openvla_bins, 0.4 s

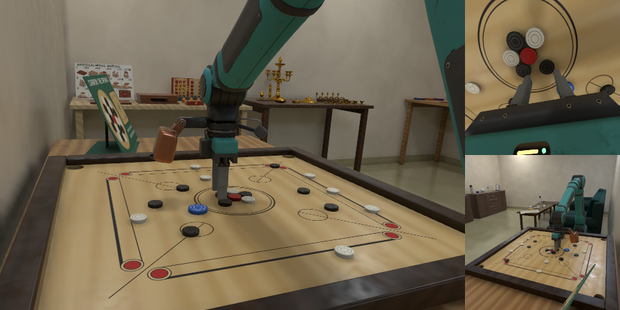R -29 76 783, -5 97 23, 24 24 -94, 45. Base. Camera 289, 5 -97 -23

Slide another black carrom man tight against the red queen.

129 131 124 129 116 125 104 128 128 128
